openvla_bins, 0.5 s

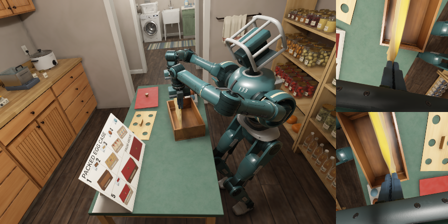R 41 -159 1200, 10 81 58, -99 13 -2, 2. L 69 -32 1015, 12 79 60, 99 -15 1, 2. Base. Camera 839, -10 -81 -58

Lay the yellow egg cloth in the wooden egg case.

123 111 171 128 123 125 1 127 110 171 128 123 124 0 128 128 128
